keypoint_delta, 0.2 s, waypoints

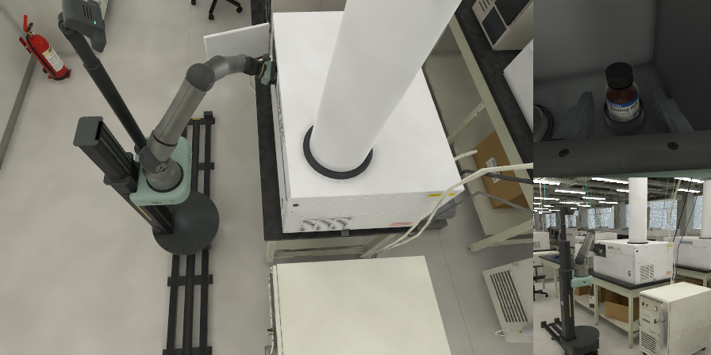R 122 1153 1069, 93 36 -8, -8 0 -100, 63. Base. Camera 2174, 2 90 44, 100 -2 0

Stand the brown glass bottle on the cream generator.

R515502498499500501499500501 B500500500
